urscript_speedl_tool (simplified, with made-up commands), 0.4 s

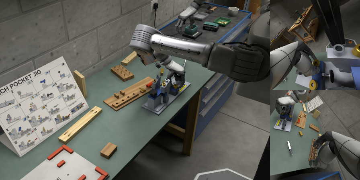R 315 750 1664, 0 100 0, -93 0 -37, 51, tips 13 17 134, 25 85 136, 7 85 135, -11 44 71. L 219 888 1255, -1 100 -1, -99 -1 10, 16, tips 15 -28 134, 17 -74 135, 7 -47 76, -11 -45 68. Base. Camera 1806, 0 59 81, 100 0 0

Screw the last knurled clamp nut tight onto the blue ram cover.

right: speedl(in_tool([0.000, 0.001, 0.000, 0.00, 0.00, 0.00]), a=5)
right: rq_move(129)
right: set_thumb([0.000, 0.000, 0.000])
right: set_index([0.000, 0.000, 0.000])
right: set_middle([0.000, 0.000, 0.000])
right: set_ring([0.000, 0.000, 0.000])
left: speedl(in_tool([0.001, -0.003, 0.000, -0.01, 0.00, -2.10]), a=5)
left: rq_move(214)
left: set_thumb([0.000, 0.000, 0.000])
left: set_index([-0.002, -0.002, 0.000])
left: set_middle([0.000, 0.001, 0.004])
left: set_ring([0.000, 0.002, 0.002])
set_base([0.000, 0.000, 0.000])
